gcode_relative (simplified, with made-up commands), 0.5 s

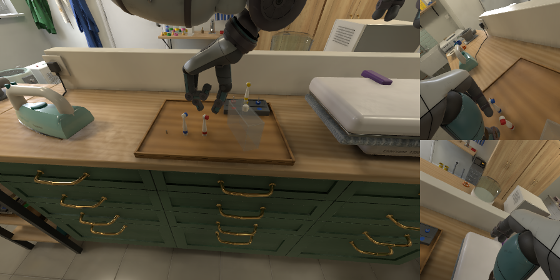R 730 -185 321, 0 0 -100, 100 0 0, 119, tips 21 -14 152, 30 130 154, 6 130 155. L 630 157 125, 1 0 -100, 1 -100 0, 10, tips 22 -36 152, 24 -79 154, 8 -54 90. Camera 258 27 341, 73 24 -65, 31 -95 0

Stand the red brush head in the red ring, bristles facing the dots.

T1 G91 G1 X0.1 Y0.2 Z0.0
T2 G91 G1 X6.3 Y8.4 Z-9.0 A-0.1 B0.2 C0.0 S13.9
T2 M100 (thumb) -0.9 6.6 2.0
T2 M100 (index) -0.7 -7.6 2.2
T2 M100 (middle) 0.0 -0.2 3.9
